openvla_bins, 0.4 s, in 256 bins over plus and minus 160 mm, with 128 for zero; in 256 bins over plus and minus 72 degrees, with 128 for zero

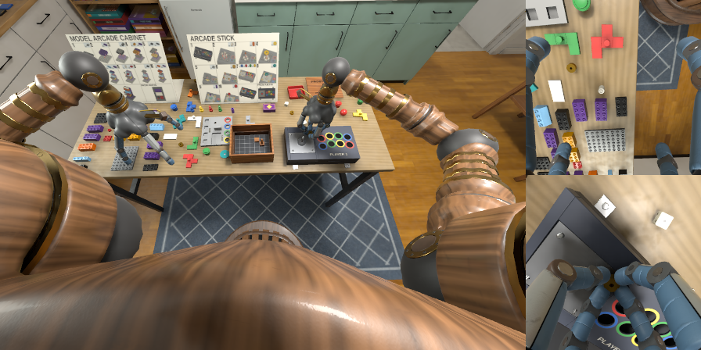R 221 -200 807, -3 44 90, 100 -1 4, 16, tips 0 -19 177, 16 -1 176, 0 16 176, -19 -1 177. L -410 -122 663, 0 41 91, 69 66 -30, 195, tips 0 110 179, 110 0 179, 0 -110 179, -110 0 179. Base. Camera 1523, 0 -41 -91

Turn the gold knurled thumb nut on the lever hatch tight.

128 128 128 127 142 156 2 128 128 128 129 128 129 129 130 129 128 129 128 128 128 128 128 128 128 255 128 128 128 128 128 128 128 128 128 128 128 128 128 128 128
